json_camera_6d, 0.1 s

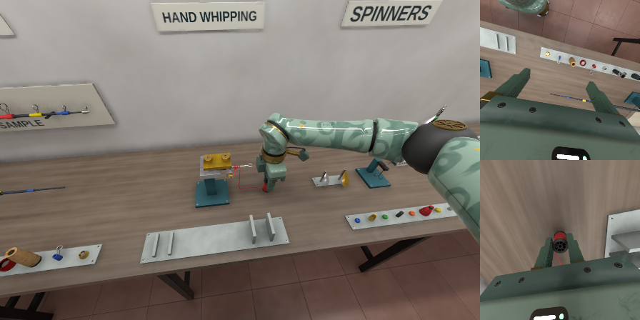R 95 78 600, 1 71 70, 16 69 -71, 26. L -465 76 264, 0 71 71, -99 10 -10, 110. Base. Head -8 45. Camera 524, 0 -71 -71
{"right": {"position": [0.095, 0.078, 0.600], "rotation": [0.987, -0.118, 0.113, 0.163, 0.690, -0.706], "gripper": 0.026}, "left": {"position": [-0.465, 0.076, 0.264], "rotation": [0.141, 0.700, -0.700, -0.990, 0.100, -0.100], "gripper": 0.110}, "base": [0.000, 0.000, 0.000], "head": [-0.141, 0.786]}

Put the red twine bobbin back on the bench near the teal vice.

{"right": {"position": [0.096, 0.087, 0.607], "rotation": [0.986, -0.119, 0.115, 0.165, 0.690, -0.705], "gripper": 0.016}, "left": {"position": [-0.465, 0.076, 0.264], "rotation": [0.141, 0.701, -0.699, -0.990, 0.100, -0.100], "gripper": 0.110}, "base": [0.000, 0.000, 0.000], "head": [-0.141, 0.786]}
